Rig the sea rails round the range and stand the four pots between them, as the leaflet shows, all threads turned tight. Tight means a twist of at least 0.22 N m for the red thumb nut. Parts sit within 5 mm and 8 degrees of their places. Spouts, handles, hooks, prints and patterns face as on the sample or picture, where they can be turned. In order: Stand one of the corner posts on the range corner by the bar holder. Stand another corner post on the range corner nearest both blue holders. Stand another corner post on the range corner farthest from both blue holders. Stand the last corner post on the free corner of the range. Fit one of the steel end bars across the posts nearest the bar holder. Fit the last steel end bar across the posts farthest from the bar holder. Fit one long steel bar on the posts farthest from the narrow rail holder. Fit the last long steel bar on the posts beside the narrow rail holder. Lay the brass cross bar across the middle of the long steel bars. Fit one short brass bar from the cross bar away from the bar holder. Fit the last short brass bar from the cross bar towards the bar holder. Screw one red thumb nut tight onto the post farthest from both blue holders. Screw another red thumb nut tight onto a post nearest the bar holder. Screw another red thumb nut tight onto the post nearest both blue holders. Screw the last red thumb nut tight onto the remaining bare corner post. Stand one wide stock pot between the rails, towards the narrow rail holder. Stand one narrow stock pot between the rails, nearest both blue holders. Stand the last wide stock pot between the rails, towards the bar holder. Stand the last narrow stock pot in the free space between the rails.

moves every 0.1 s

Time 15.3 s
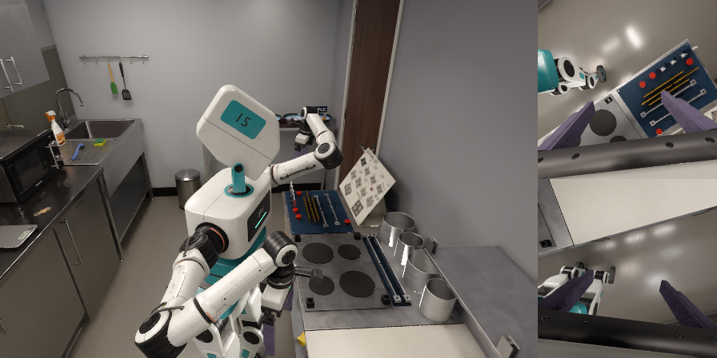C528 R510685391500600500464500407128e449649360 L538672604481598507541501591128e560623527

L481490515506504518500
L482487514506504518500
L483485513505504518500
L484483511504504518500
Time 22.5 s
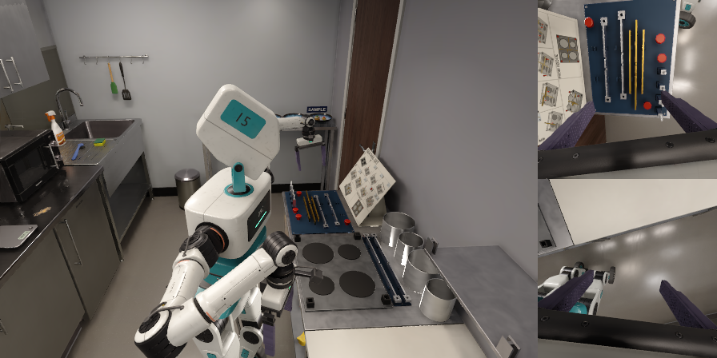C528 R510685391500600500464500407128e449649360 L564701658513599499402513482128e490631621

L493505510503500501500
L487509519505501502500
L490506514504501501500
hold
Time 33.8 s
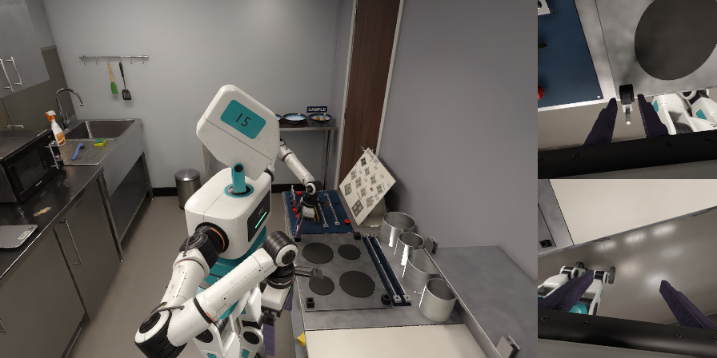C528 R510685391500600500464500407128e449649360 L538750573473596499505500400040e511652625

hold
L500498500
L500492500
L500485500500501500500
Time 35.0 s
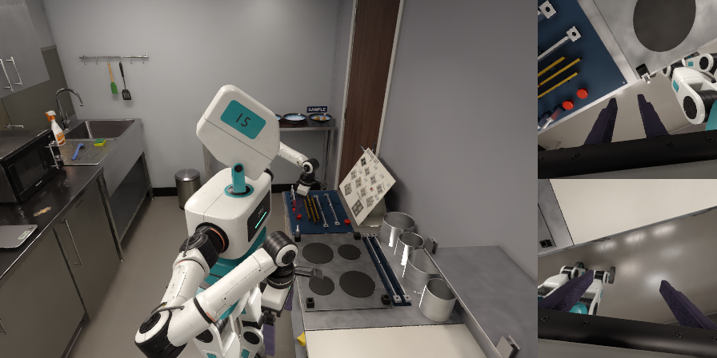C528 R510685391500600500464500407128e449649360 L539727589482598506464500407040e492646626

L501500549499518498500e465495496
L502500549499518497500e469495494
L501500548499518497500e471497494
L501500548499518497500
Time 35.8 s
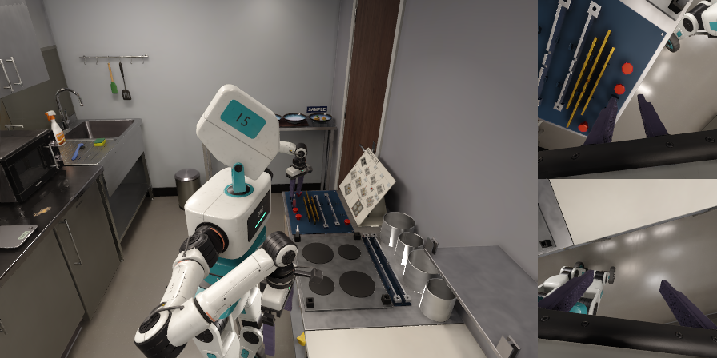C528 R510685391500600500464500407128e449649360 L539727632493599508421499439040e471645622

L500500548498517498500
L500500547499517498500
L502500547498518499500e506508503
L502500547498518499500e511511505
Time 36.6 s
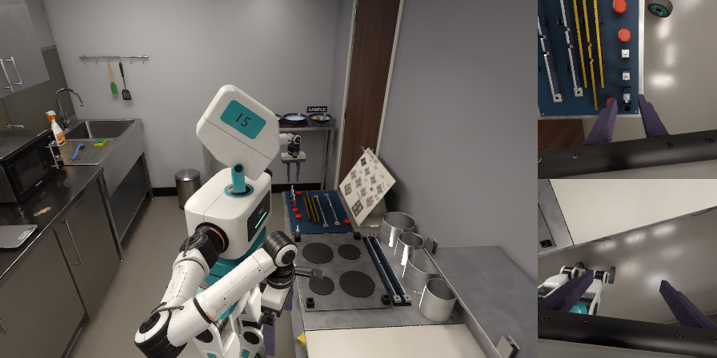C528 R510685391500600500464500407128e449649360 L539729671500600500401500486040e479652625

L501514514500511500500
L501512505500507500500
L501507501
hold
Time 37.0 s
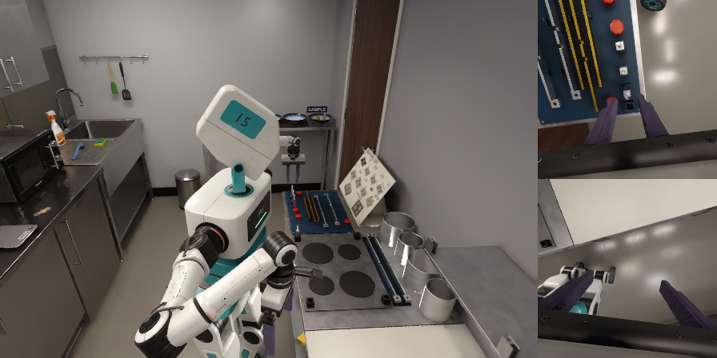C528 R510685391500600500464500407128e449649360 L539733674500600500400500495040e483655626

hold
hold
L500505499
L500511499
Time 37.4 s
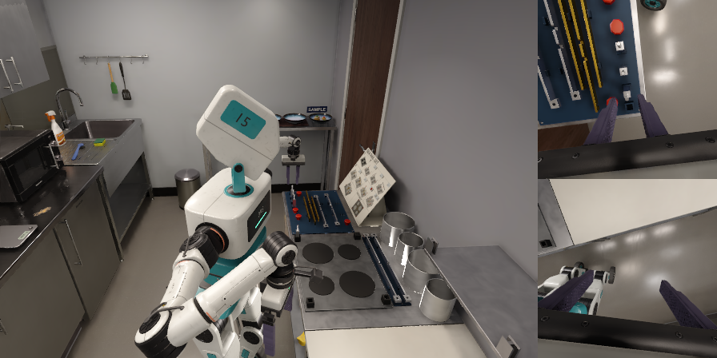C528 R510685391500600500464500407128e449649360 L539734674500600500400500495040e483655626

L500516499
L500518500
L500518500
L500517500
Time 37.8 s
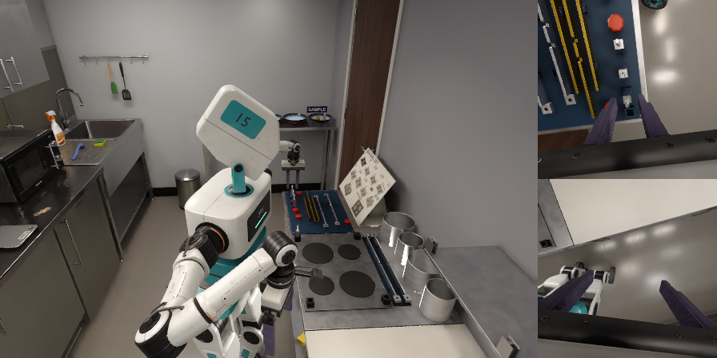C528 R510685391500600500464500407128e449649360 L539743673500600500400500495040e484657626

L500518500500501500500
L501518500e502510501
L500515500
L500511500
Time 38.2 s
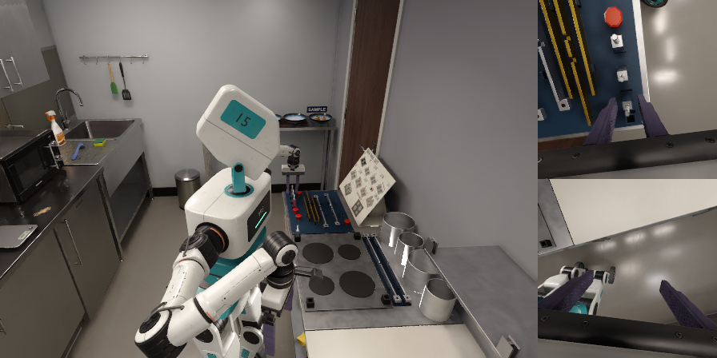C528 R510685391500600500464500407128e449649360 L539750673500600500400500496040e485660626

L500506500
hold
hold
L500500500500500500460
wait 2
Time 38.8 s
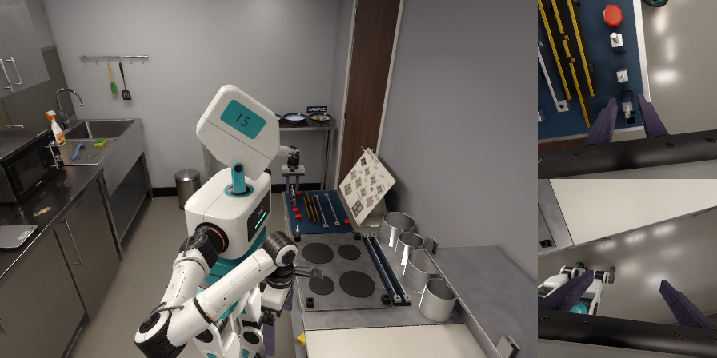C528 R510685391500600500464500407128e449649360 L539751673500600500400500496029e486661626

hold
hold
hold
L500499500
L500492500
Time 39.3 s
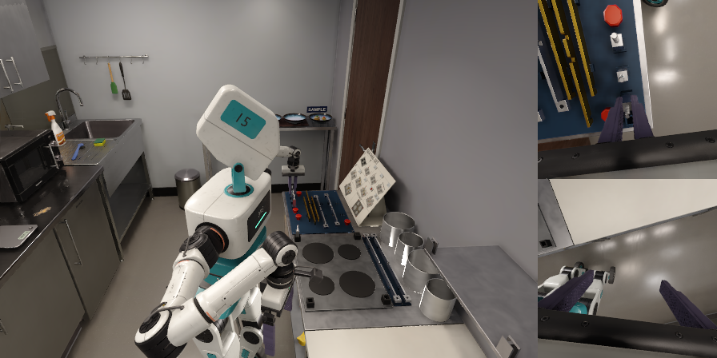C528 R510685391500600500464500407128e449649360 L540751673500600500400500496015e486661626

L500484500
L499475500
L500467500
L500462500
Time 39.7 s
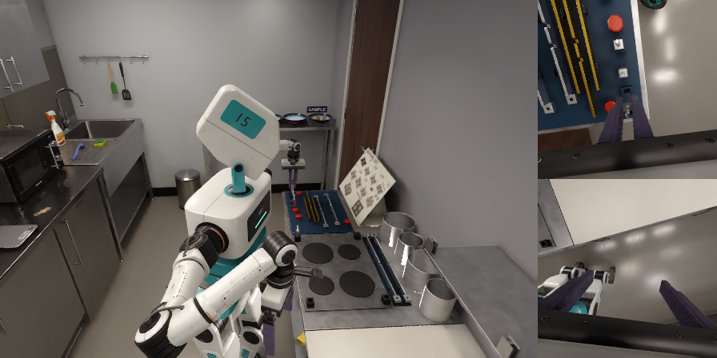C528 R510685391500600500464500407128e449649360 L540738674500600500400500496015e483657626

L500459499e494488498
L502458497e495490498
L505461493
L514473482
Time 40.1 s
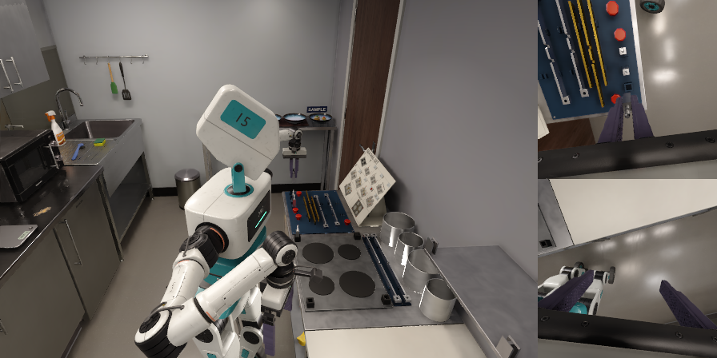C528 R510685391500600500464500407128e449649360 L541721671500600500400500496015e482651625

L523485469
L529494461
L531498458e508501501
L532500458e512504502
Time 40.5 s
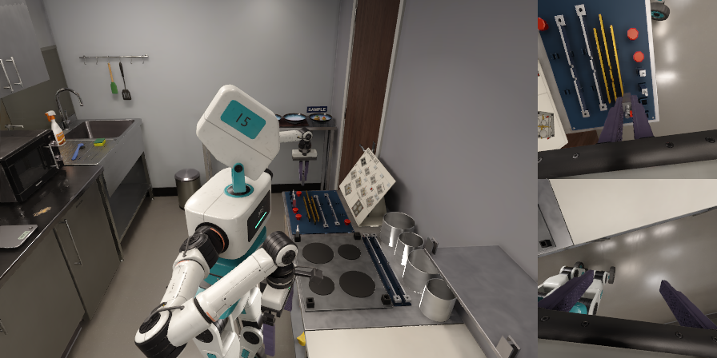C528 R510685391500600500464500407128e449649360 L552718656499600501400499496015e484649625

L531500458
L531500458
L531500458
L531500459
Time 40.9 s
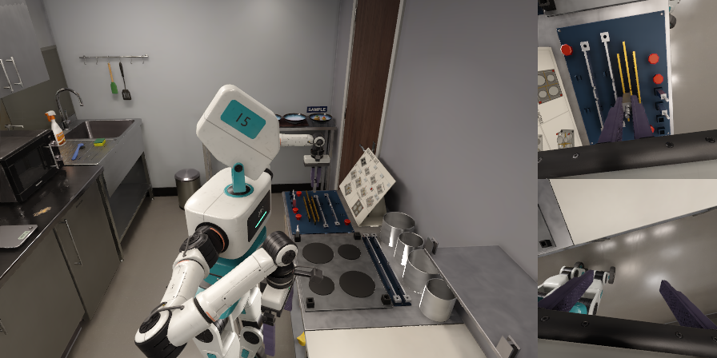C528 R510685391500600500464500407128e449649360 L568719635499600501400499496015e493650626

L531500459e527507500
L531500458e529509499
L531499458e531511498
L531499459
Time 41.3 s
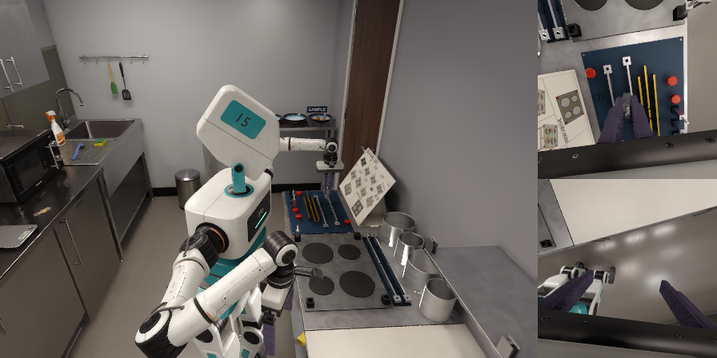C528 R510685391500600500464500407128e449649360 L581719619499600500400499496015e506654626

L531500459
L531500458
L531500459
L531500459
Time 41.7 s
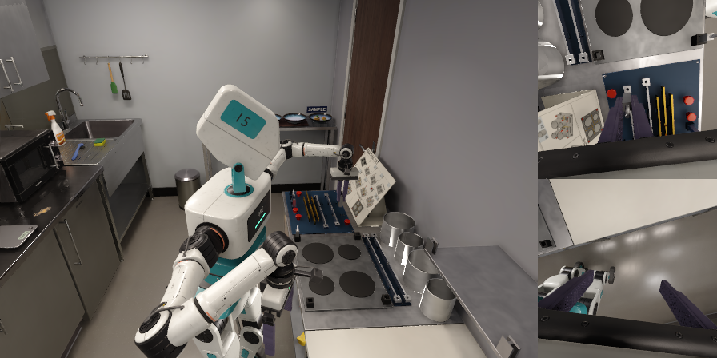C528 R510685391500600500464500407128e449649360 L596719598499600500400499496015e524658622

L530499459
L530499458
L530501460
L524509468
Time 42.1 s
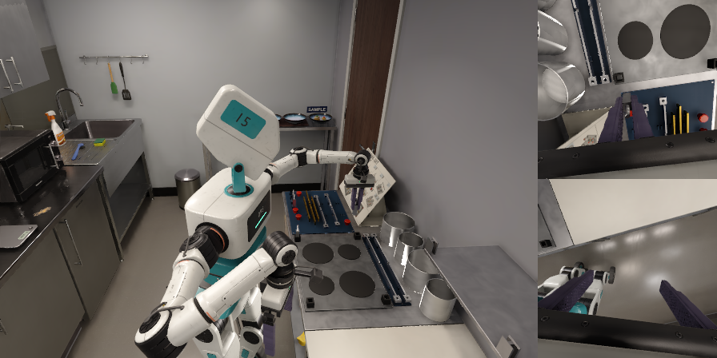C528 R510685391500600500464500407128e449649360 L610719580499600500400499496015e541664612

L517518477
L509525488
L503529496
L501531500
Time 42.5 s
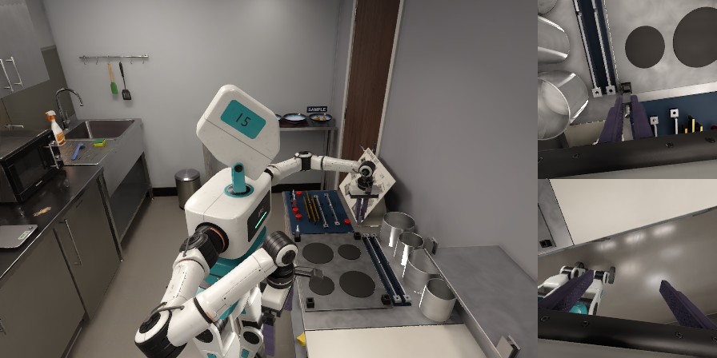C528 R510685391500600500464500407128e449649360 L613731576499600500400499496015e546667608

L500530501
L499524500
L500517500
L500508500
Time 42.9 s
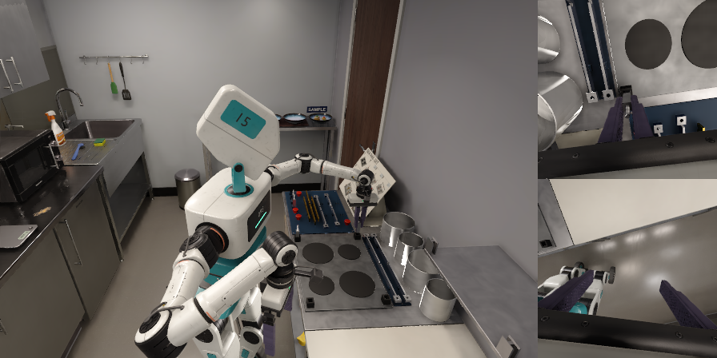C528 R510685391500600500464500407128e449649360 L613741576500600500400500496015e546670608

hold
hold
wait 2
L500502499
L501504499
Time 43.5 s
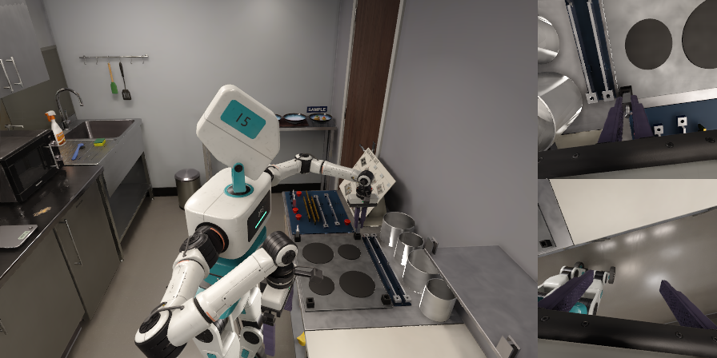C528 R510685391500600500464500407128e449649360 L613742576500600500400500496015e546670608

L501506499
L500506500
L500506500
L500505500
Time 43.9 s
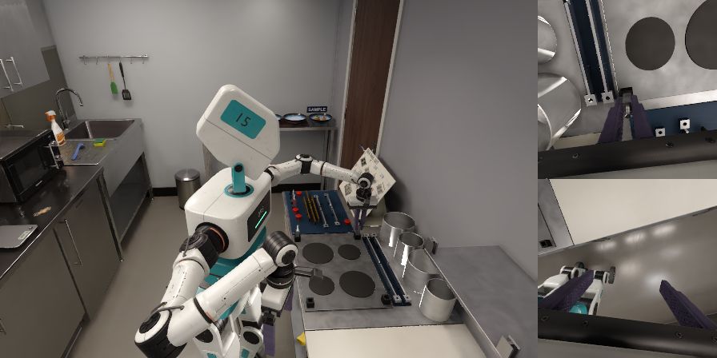C528 R510685391500600500464500407128e449649360 L614745576500600500400500496015e546671607

hold
hold
hold
L500505501
L500510501
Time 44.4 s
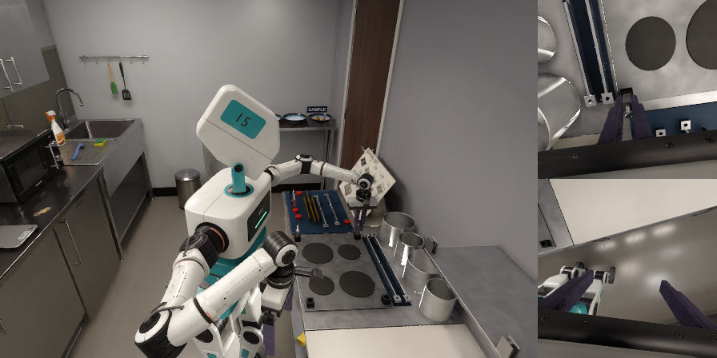C528 R510685391500600500464500407128e449649360 L614746576500600500400500496015e546671607

L500511500
L500510500500501500525
L500506500
hold
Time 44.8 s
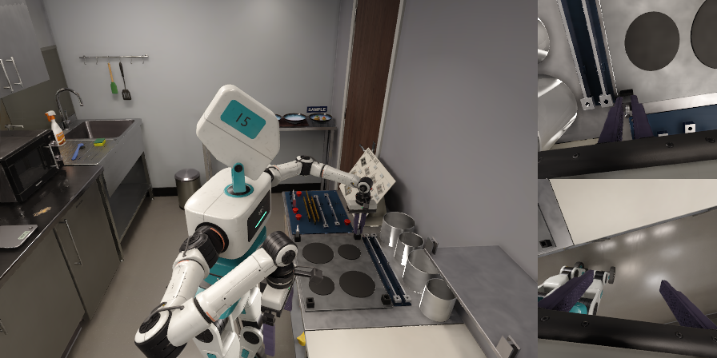C528 R510685391500600500464500407128e449649360 L614750576500600500400500497021e546672607

hold
hold
hold
L500499500
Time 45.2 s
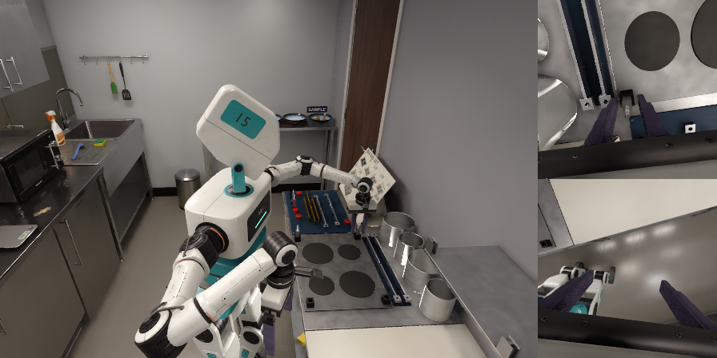C528 R510685391500600500464500407128e449649360 L614750576500600500400500497040e546673607

L500493500
L500484500
L500475500
L500469500
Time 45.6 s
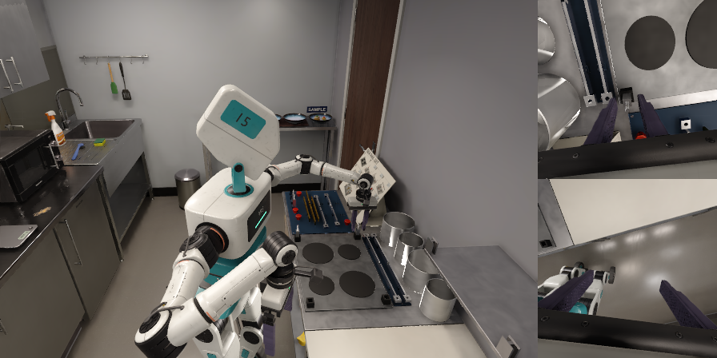C528 R510685391500600500464500407128e449649360 L614744576500600500400500497040e546671607

L498464501
L495463505
L485472517
L475483529
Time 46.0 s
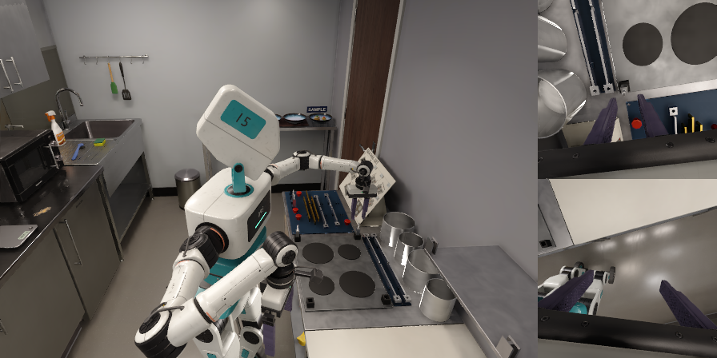C528 R510686391500600500464500407128e449649360 L610729579500600500400500497040e542666611

L469493537
L468498538
L467500538
L466500539
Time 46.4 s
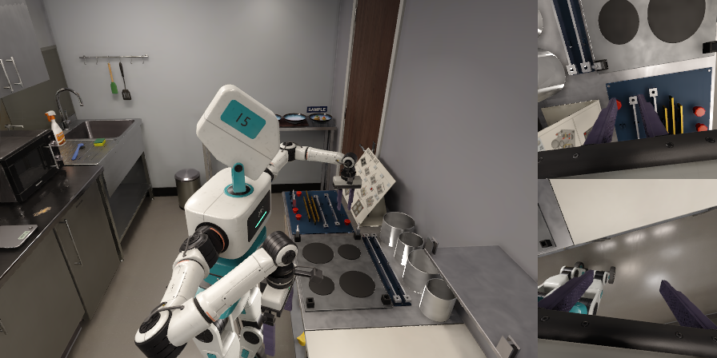C528 R510685391500600500464500407128e449649360 L598727594500600500400500497040e525659621

L466500539e459485514
L466501539500499500500e461487510
L467500539e463487507
L467500539e465486504
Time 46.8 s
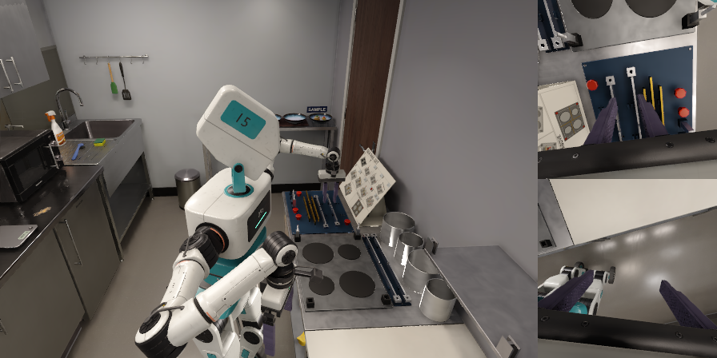C528 R510685391500600500464500407128e449649360 L581727613500600500400500496040e507652626

L467500539e465488502
L466500539e467489500
L467500539e469492499
L467500539e472494498
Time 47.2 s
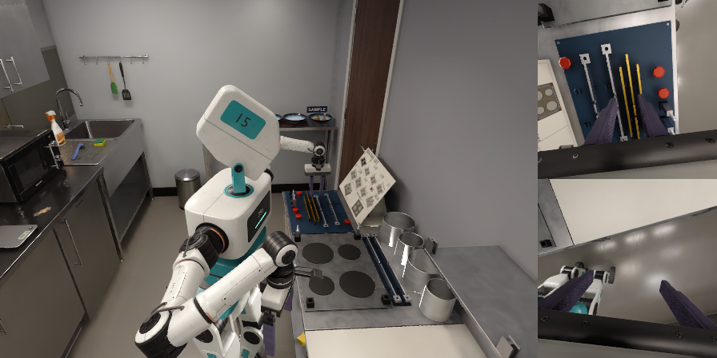C528 R510685391500600500464500407128e449649360 L566727631500600500400500496040e491647626

L467500539e474495497
L466500539e478497497
L467499539e480500497
L468501538
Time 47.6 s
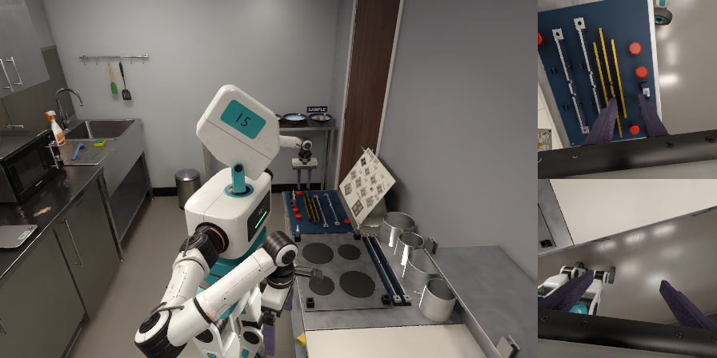C528 R510685391500600500464500407128e449649360 L551727648500600500400500496040e480646624

L471506533
L476511527
L486514517
L495514507
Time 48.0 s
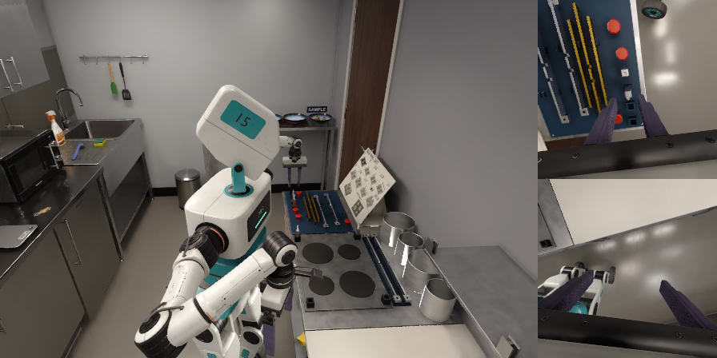C528 R510685391500600500464500407128e449649360 L540731659500600500400500496040e476647623

L499508501
L500502500
hold
hold
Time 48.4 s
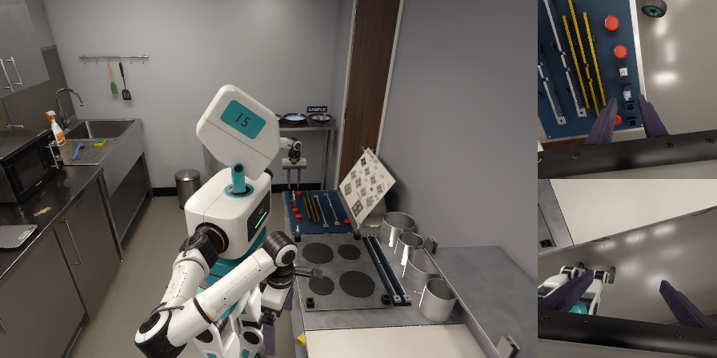C528 R510685391500600500464500407128e449649360 L540733660500600500400500496040e477648624

L501506500
L501512500500500501500
L500515501
L500517501
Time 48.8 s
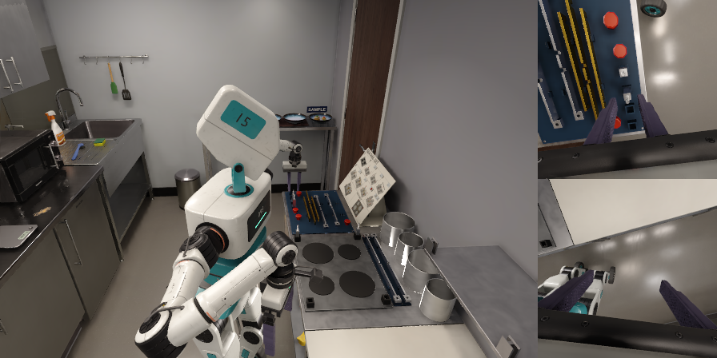C528 R510685391500600500464500407128e449649360 L540739660499600500400499496040e478649624

L500518500
L500518500e503509502
L500518500
L500518500
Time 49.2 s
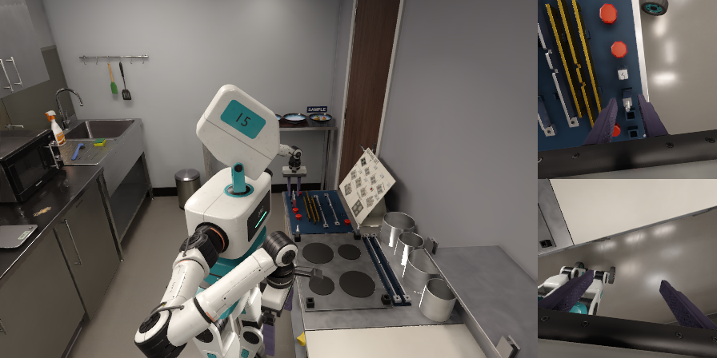C528 R510685391500600500464500407128e449649360 L540747660499600500400499496040e480652625

L500515500
L500512500
hold
L500502500
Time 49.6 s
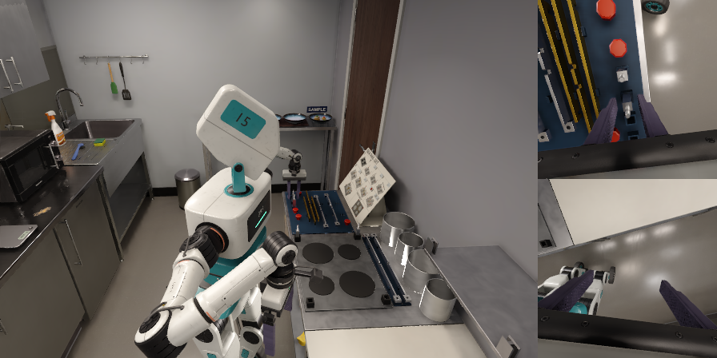C528 R510685391500600500464500407128e449649360 L540751660499600500400499496040e481653625

hold
hold
L500499500500500500460
hold
L500500500
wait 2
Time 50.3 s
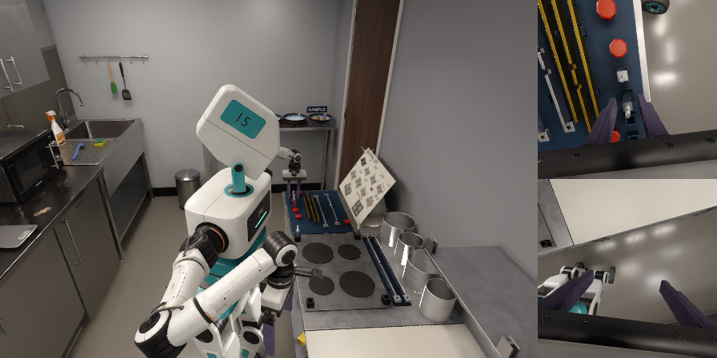C528 R510685391500600500464500407128e449649360 L540751660499600500400499496040e481653625

hold
hold
hold
hold
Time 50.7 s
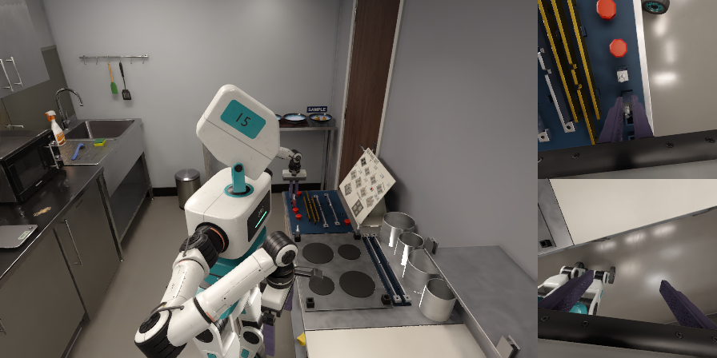C528 R510685391500600500464500407128e449649360 L540751660499600500400499496015e481653625

hold
L500499500
L500492500
L500483500
L499473500
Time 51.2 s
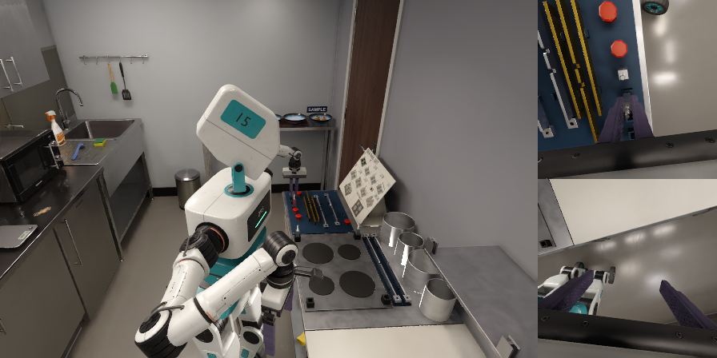C528 R510685391500600500464500407128e449649360 L540746660499600500400499496015e481652625

L500466500e491492497
L500460499
L500457499
L500458495
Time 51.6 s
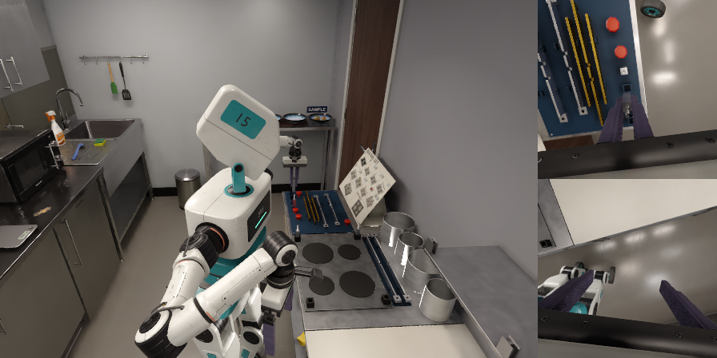C528 R510685391500600500464500407128e449649360 L540728660499600500400499496015e477647624

L502462487
L506475471e491492496
L509489456
L510497449
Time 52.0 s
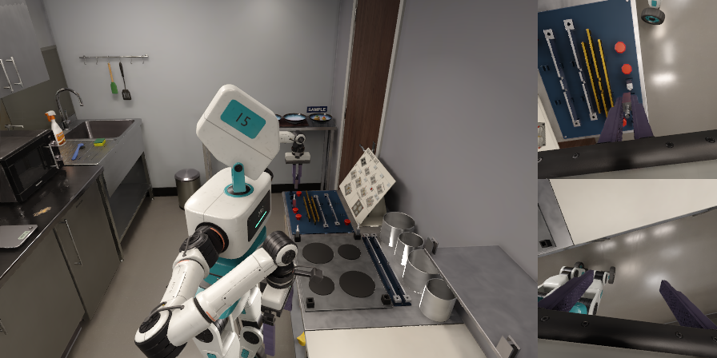C528 R510685391500600500464500407128e449649360 L543719645499600501400499496015e473642622

L510499447
L511500447
L511500447e504499501
L510500447e508503503
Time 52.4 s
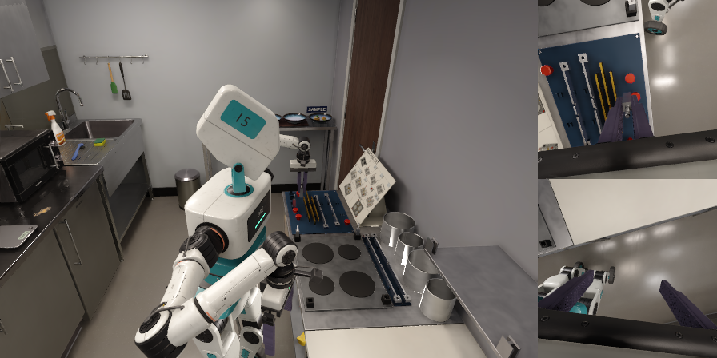C528 R510685391500600500464500407128e449649360 L547719625499600501400499496015e474640621

L510500447
L511500447
L511500446
L510500447
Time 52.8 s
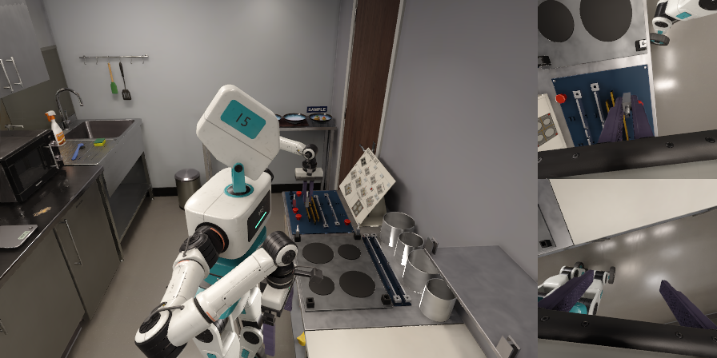C528 R510685391500600500464500407128e449649360 L553719598499600501400499496015e482640623

L510500447
L510500447e541514505
L510500447e547519503
L510500447e552522499
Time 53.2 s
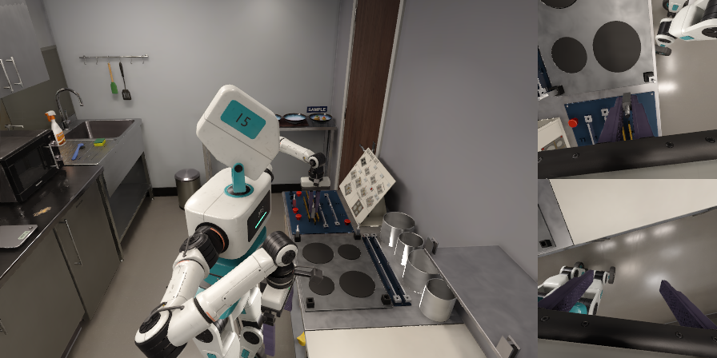C528 R510685391500600500464500407128e449649360 L557719574499600501400499496015e501646625

L508500447
L505500446
L503500446
L500500446
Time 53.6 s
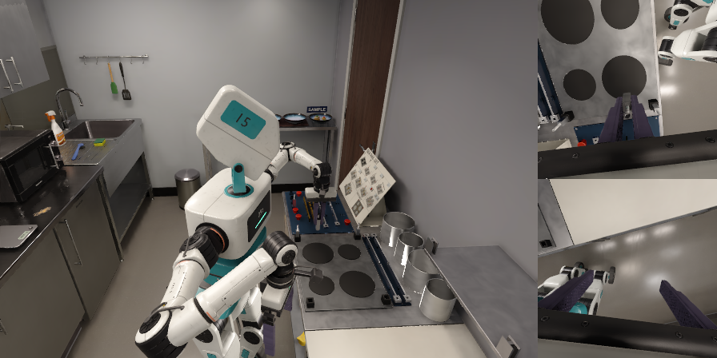C528 R510685391500600500464500407128e449649360 L560719551499600501400499496015e527660620

L497500446e558532463
L494500446
L493499446e549518451
L490500446e543505451
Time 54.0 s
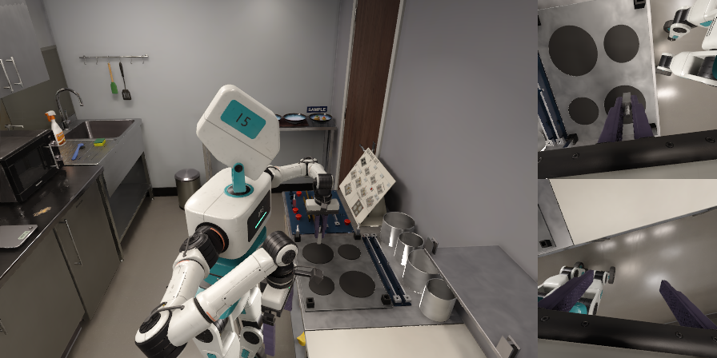C528 R510685391500600500464500407128e449649360 L557719526499600501400499496015e552672601

L488500447e537492452
L486499448e532488450
L485499448e527487447
L485500448e522490446
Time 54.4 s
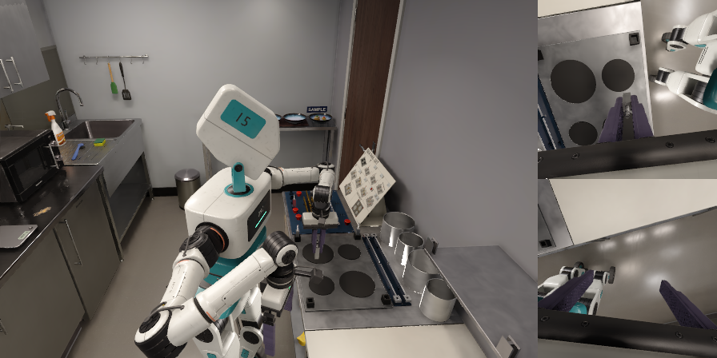C528 R510685391500600500464500407128e449649360 L552719506499600501400499496015e567667577

L486500448e516495443
L485499447e511491443
L486500449e506487447
L488507457e502494458
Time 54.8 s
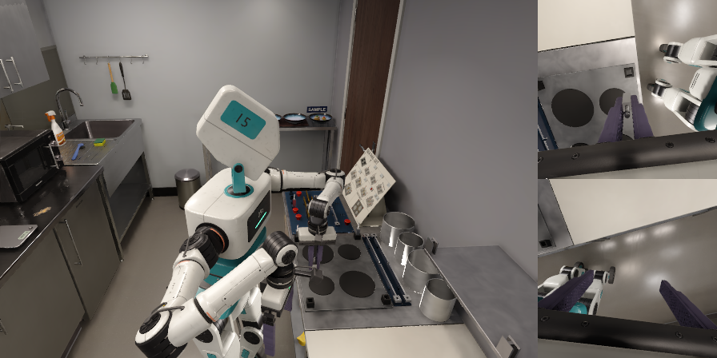C528 R510686391500600500464500407128e449649360 L545720481499600501400499496015e573663552

L491515467
L495523481
L498530494
L500533499
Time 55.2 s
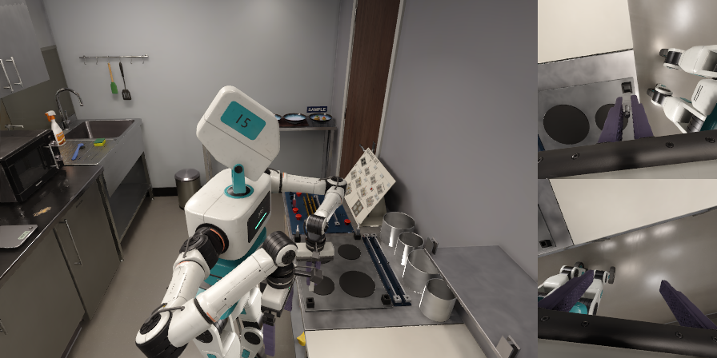C528 R510685391500600500464500407128e449649360 L543731474499600501400499496015e572667542

L501531500
L500525501
L500518501
L500510500
